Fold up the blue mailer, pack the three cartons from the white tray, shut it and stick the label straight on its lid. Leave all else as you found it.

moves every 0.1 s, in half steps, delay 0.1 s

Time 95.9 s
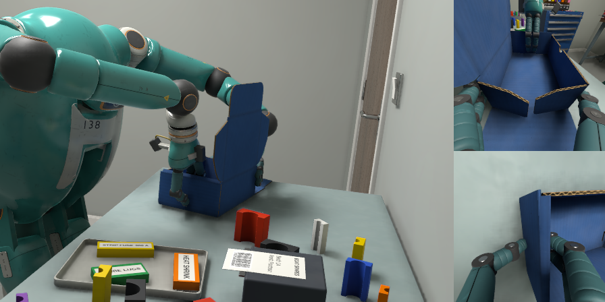C511 R486586544512596526539472587009t500489642i512515646m488516646e418516487 L508581593462542418409500541126t500585641i512423644m488424646e494536704

L504496514t500503498i500496499m500497498
L514492532t500506495i500490494m500490493
L519490543t500503497i500492494m500492494
L516490542t500497502i500499499m500498499
L502484542t500495503i500502501m500500501e481490529
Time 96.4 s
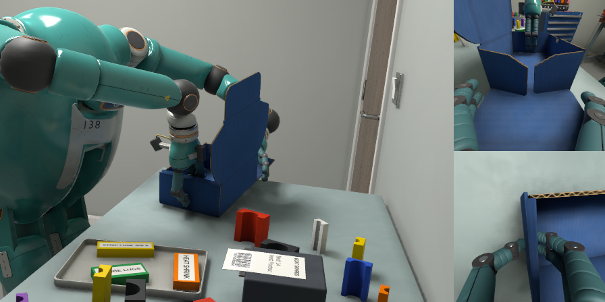C511 R486586544512596526539471587010t500488643i512514645m488514646e418516487 L511579600462542417409500541126t500589637i512414640m488416640e493534707

L488478539t500493504i500505503m500502502
L481474529t500493504m500502501
L482474519t500489505i500507503m500507502
L486474504t500496503i500504503m500505503
L488476493t500495502i500506502m500507503
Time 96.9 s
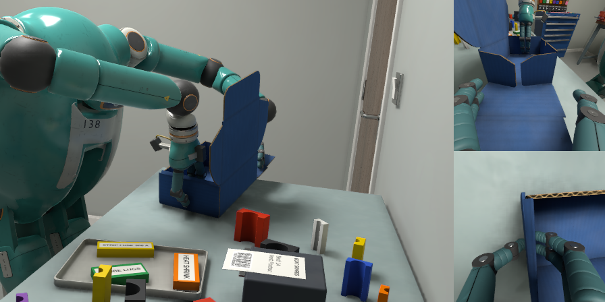C511 R486586544512596526539471587010t500487643i512514645m488514645e418516488 L508573608463542417409500541126t500578643i512420643m488421643e488529715

L489476488t500502499i500500501m500499500
L489476488t500499501i500504502m500503502
L491476487t500499501i500501501
L490476485t500496502i500505502m500503502
L492478484t500495501i500504501m500504501
